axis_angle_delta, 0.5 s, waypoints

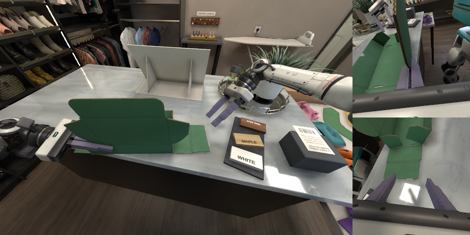R 527 -157 55, -29 63 -72, 93 0 -37, 84. L 383 236 58, 4 -92 -39, -100 -1 -7, 3. Base. Head 0 45. Camera 151 0 433, 71 0 -70, 0 -100 0

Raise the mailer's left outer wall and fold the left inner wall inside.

right position: 0.0 0.0 0.0
left position: 0.0 1.3 2.7; rotation: -1.00 -0.01 -0.03 13.3; gripper: 0.0
base: 0.0 0.0 0.0
